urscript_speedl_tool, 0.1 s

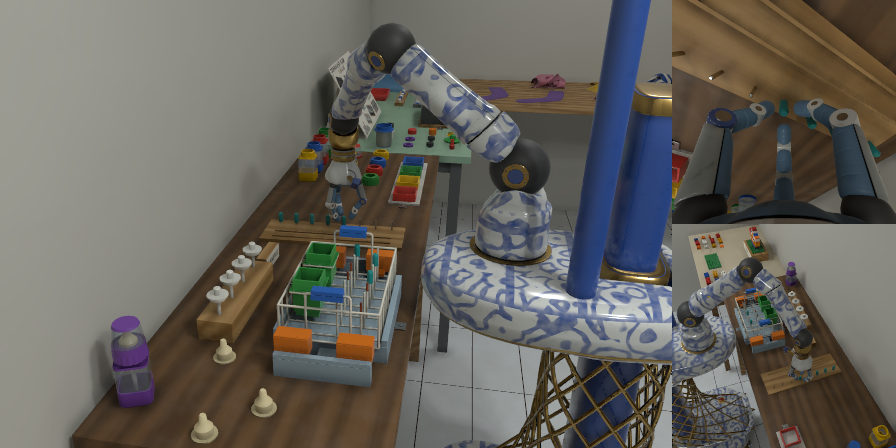R 14 639 1493, -1 100 0, -98 -1 19, 27, tips 0 -21 146, 19 11 146, -18 11 146. Base. Camera 686, 0 41 91, 100 1 0

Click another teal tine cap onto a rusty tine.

speedl(in_tool([0.000, 0.001, 0.015, 0.00, 0.00, 0.00]), a=5)
rq_move(223)
set_thumb([0.000, 0.012, 0.000])
set_index([-0.010, -0.005, 0.000])
set_middle([0.013, 0.003, -0.001])
set_base([0.000, 0.000, 0.00])
